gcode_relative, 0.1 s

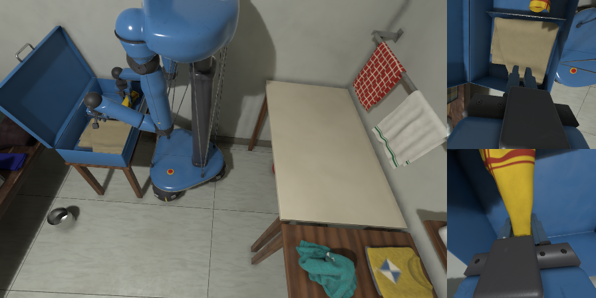R 411 -211 91, 0 0 -100, 100 -1 0, 38. L 399 133 280, 24 -34 -91, -97 1 -26, 14. Base. Camera -183 935 1215, -6 -58 -81, -99 -3 10

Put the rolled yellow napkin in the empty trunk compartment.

T1 G91 G1 X-7.5 Y0.2 Z-0.7 A0.0 B0.0 C0.0 S33.9
